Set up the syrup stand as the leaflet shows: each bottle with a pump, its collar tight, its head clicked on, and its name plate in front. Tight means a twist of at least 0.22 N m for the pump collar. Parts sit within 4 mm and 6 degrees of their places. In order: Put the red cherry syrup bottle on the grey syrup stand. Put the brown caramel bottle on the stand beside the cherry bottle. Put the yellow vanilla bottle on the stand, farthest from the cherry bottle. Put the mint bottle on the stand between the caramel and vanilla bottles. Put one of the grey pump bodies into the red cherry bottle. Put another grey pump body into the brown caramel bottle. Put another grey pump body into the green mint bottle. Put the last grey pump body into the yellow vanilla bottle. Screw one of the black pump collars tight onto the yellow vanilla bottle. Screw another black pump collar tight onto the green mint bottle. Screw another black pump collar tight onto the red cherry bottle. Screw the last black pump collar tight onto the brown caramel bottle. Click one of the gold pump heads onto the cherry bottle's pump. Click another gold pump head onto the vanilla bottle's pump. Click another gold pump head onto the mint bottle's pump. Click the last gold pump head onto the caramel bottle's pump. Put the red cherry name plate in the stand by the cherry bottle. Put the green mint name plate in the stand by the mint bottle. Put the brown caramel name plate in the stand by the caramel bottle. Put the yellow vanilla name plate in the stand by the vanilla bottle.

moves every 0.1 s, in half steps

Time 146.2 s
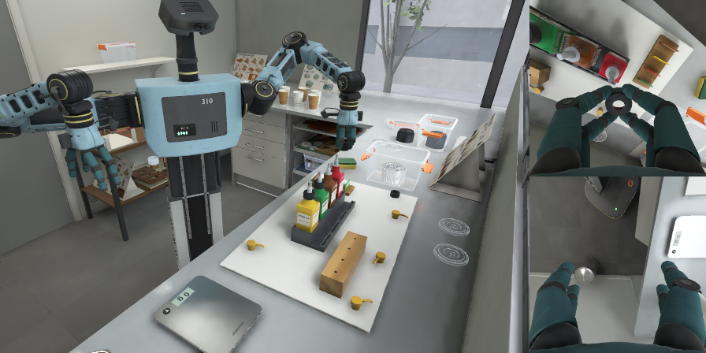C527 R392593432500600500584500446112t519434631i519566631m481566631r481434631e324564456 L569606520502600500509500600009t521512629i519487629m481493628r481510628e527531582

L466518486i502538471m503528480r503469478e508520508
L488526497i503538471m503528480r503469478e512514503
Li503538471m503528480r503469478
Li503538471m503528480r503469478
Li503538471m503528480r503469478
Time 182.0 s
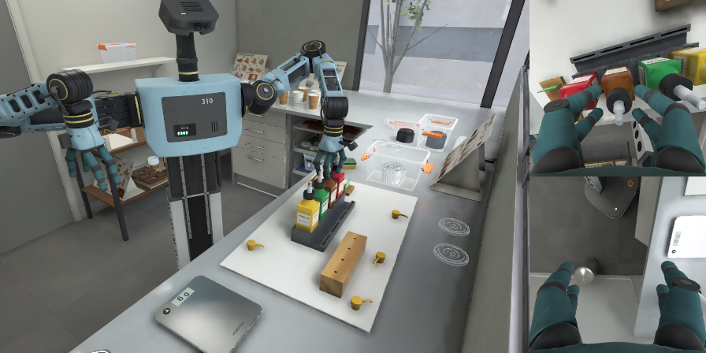C527 R392593432500600500584500446112t519434631i519566631m481566631r481434631e324564457 L553622501500600500436500423042t519529631i519471631m481471631r481529631e544538571

L499498502500368500500
L499498502500368500500
L498500501500368500500
L498500501500368500500
L499500502500368500500
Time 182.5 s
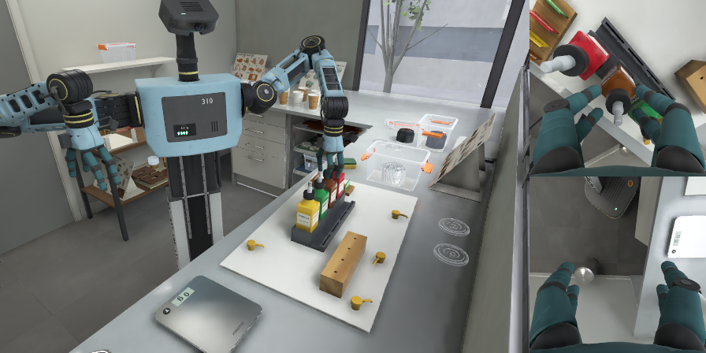C527 R392593432500600500584500446112t519434631i519566631m481566631r481434631e324564457 L553622501500600500533500406042t519529631i519471631m481471631r481529631e543533569

L499500502500366500500
L499500502500366500500t500496500i500505500m500505500r500496500
L499498502500368500500
L498498501499368502500t500496500
L498498501499368502500i500504499m500504499r500496500
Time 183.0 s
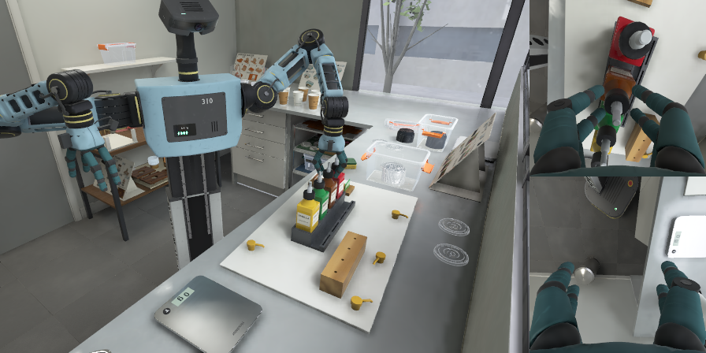C527 R392593432500600500584500446112t519434631i519566631m481566631r481434631e324564457 L553622501500600500598500480034t519526631i519475631m481475631r481526631e541528565

L499500502500366500500t500491498i500513496m500514496r500487497
L499500502500366500500t500498499i500504499m500505499r500497499
L499500502500368500500t500501501i500498501m500498501r500501501
L499498502499368502500i500493502m500493502
L499500502499392502500
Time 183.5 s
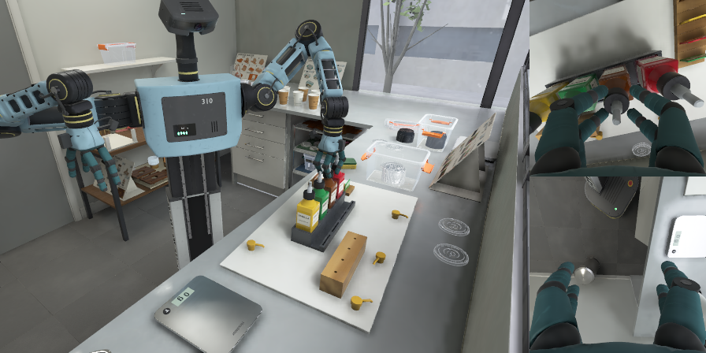C527 R392593432500600500584500446112t519434631i519566631m481566631r481434631e324564457 L553622501500600500567500574029t519524631i519478630m481478631r481522631e538521560

L499500502500436500500m500497501
Li500499500m500499500
hold
hold
hold
Lt500487500i500511500m500512500r500488500
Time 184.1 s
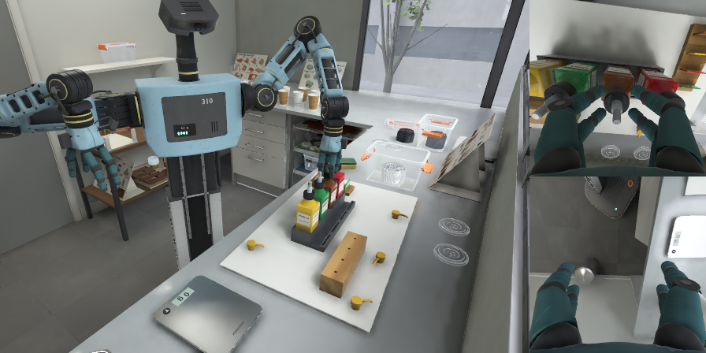C527 R392593432500600500584500446112t519434631i519566631m481566631r481434631e324564457 L553622501500600500544500590032t519525631i519476631m481476631r481524631e537518557

L499502502500504500500e507512512
L499502502500506500500t500491500i500511501m500512500r500489500e510518515
L499502502500506500500t500498499i500499500m500503500e512520516
L499504504500506500500t499490495i500514494m500513494r500487494
L499506502500512500500t499481491i500526486m500525486r500475486
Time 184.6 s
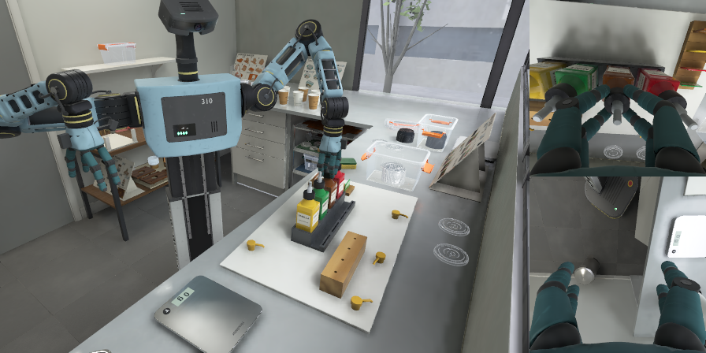C527 R392593432500600500584500446112t519434631i519566631m481566631r481434631e324564457 L553623500500600500547500588015t519514631i519483631m481485632r481514632e538521560

L499504502500548500500t499479490i500531483m500530483r500472483
L499502502500590500500t500479489i500532481m500531481r500470481
L499502502500620500500t499478488i500534480m500533480r500469480
L499502504500630500500i500534479m500533479
L499502504498632499500i500535478r500468478
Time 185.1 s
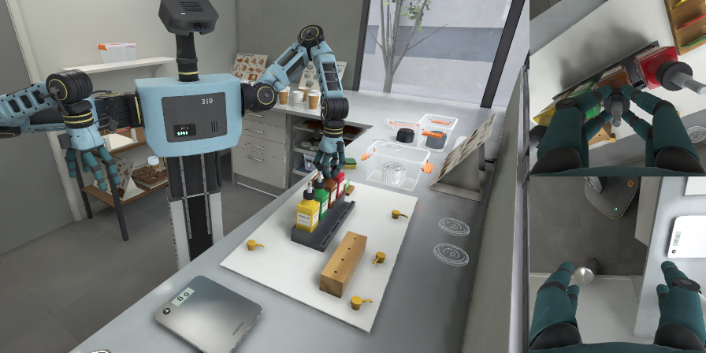C527 R392593432500600500584500446112t519434631i519566631m481566631r481434631e324564457 L553623500500600500591501542009t520511630i519485630m481487630r481511630e541526563

L499502504498632499500t499478488m500534478
L499502504501632498500
L499502504501632498500
L499502504501632498500
L499502504500632500500
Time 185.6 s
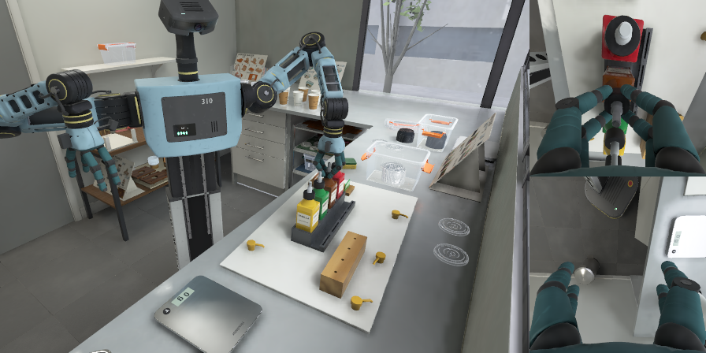C527 R392593432500600500584500446112t519434631i519566631m481566631r481434631e324564457 L553623500500600500583500444009t520511630i519485630m481488630r481511630e542532567

L501502504500632500500
L501502504498632499500
L501502504498632499500
L501502504499632498500
L501502502501632498500
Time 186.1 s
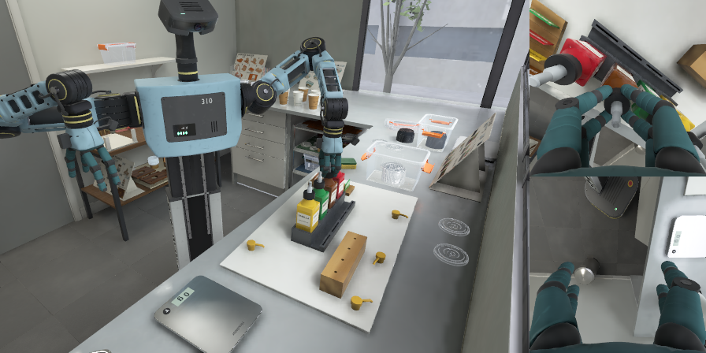C527 R391593432500600500584500446112t519434631i519566631m481566631r481434631e324564457 L553623501500600499495499400009t520511630i519485630m481488630r481511630e544536569

L501502502500632500500
L501502502500632500500
L501502502498632499500
L501502502498632499500
L501502502500632500500
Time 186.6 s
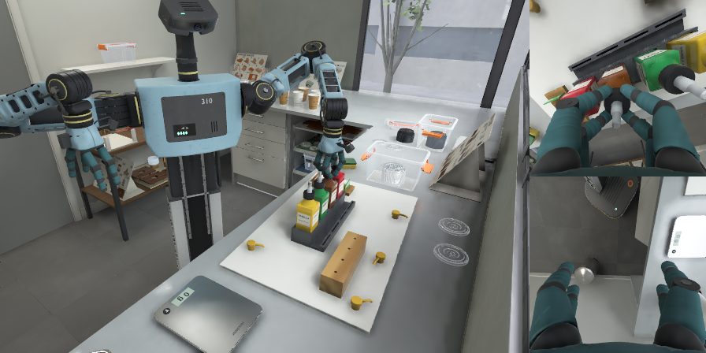C527 R392593432500600500584500446112t519434631i519566631m481566631r481434631e324564457 L553623501500600499412500452009t521511630i519485630m481488630r481511630e544539571

L501502502500632500500t497479489m501531480r501468479
L499502502500632500500
L499502502500632500500
L499502502500632500500i501535478m501530481r501469480
L501502502500632500500e505518505
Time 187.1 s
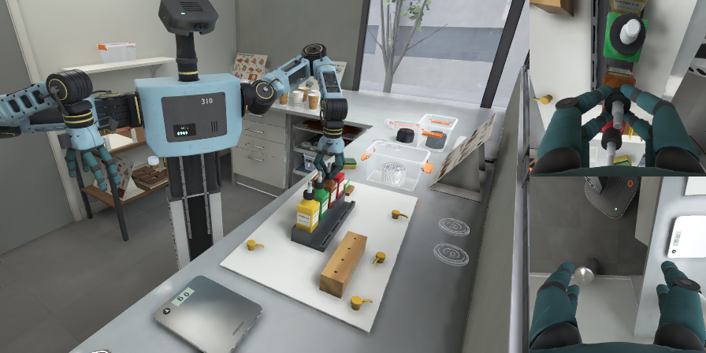C527 R392593432500600500584500446112t519434631i519566631m481566631r481434631e324564457 L553624501500600500414500550009t521511630i519485630m481489630r481510630e545541572

L501502502500624500500t498484492i501528485m501524487r501476486
L499502502500582500500t499494498i500510496m500509496r500491496
Lt500501500i500499500m500499500r500501500
L499502502500506500500t500503500i500497500m500497500r500503500
L499502502500494500500t500505500i500496500m500496500r500504500
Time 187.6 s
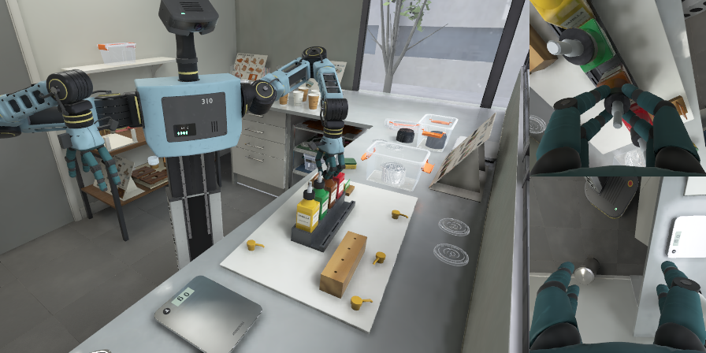C527 R392593432500600500584500446112t519434631i519566631m481566631r481434631e324564457 L553624501499600500454500589014t521513630i519482630m481487630r481513630e545543572

L499502502500490500500t499516500i500486500m500484500r500516500
L499500502500482500500t498519501i500483501m500481501r500519501
L499500502500448500500t498514501i500487501
L499498502500408500500t498504500i500497500m500494500r500506500
L499498502500378500500t499499500i500502500m500500501
